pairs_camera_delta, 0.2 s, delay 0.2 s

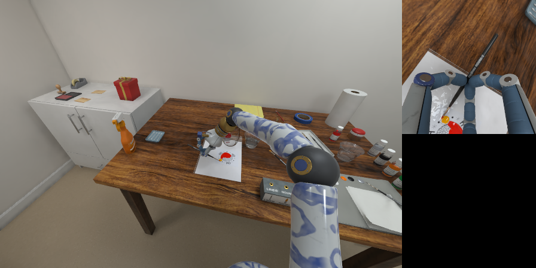R 3 86 748, -54 62 56, 13 -60 79, 3, tips 0 -13 132, 7 5 133, -6 5 133. Base. Camera 580, 0 -79 -61

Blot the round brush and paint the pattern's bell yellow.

position x=+7 y=-2 z=+2 rotation rx=+0.0 ry=+0.0 rz=+0.0 grip=-3 thumb thumb_x=+0 thumb_y=+4 thumb_z=-2 index index_x=-4 index_y=-3 index_z=-4 middle middle_x=+4 middle_y=-4 middle_z=-3 | base forward=+0 left=+0 turn_left=+0.0
